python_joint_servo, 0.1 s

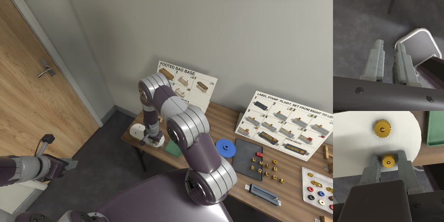R joints -12 52 23 99 0 7 60, 402 -114 58, -1 0 -100, -74 -68 1, 29. L joints 30 -3 27 131 55 28 58, 331 245 294, 30 -26 -92, -67 -74 -1, 18. Torso joints 857. Base. Head -23 53. Camera 11 -28 885, 56 -24 -80, -39 -92 0
right.servo_j([-0.214, 0.903, 0.400, 1.731, 0.004, 0.115, 1.039])
right.gripper.move(0.029)
left.servo_j([0.517, -0.053, 0.467, 2.292, 0.958, 0.482, 1.011])
left.gripper.move(0.018)
torso.move(0.857)
base.move(0.000, 0.000, 0.000)
head.move(-0.398, 0.921)

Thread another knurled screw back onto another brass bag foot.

right.servo_j([-0.210, 0.889, 0.400, 1.741, -0.001, 0.118, 1.023])
